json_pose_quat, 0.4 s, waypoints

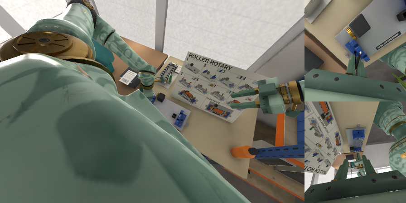R 446 -3 288, -33 57 -75, -87 -50 0, 41. L 263 325 85, -1 0 -100, -55 -84 1, 4. Base. Head 50 62. Camera 65 49 663, 30 36 -88, 77 -64 0
{"right": {"position": [0.446, -0.003, 0.288], "rotation": [0.174, -0.810, 0.471, 0.304], "gripper": 0.041}, "left": {"position": [0.263, 0.325, 0.085], "rotation": [0.002, 0.958, -0.287, -0.006], "gripper": 0.004}, "base": [0.000, 0.000, 0.000], "head": [0.876, 1.082]}

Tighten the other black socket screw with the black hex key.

{"right": {"position": [0.447, -0.002, 0.288], "rotation": [0.173, -0.811, 0.468, 0.305]}, "left": {"position": [0.265, 0.326, 0.083], "rotation": [-0.003, 0.733, -0.680, -0.004], "gripper": 0.000}, "base": [0.000, 0.001, 0.000]}
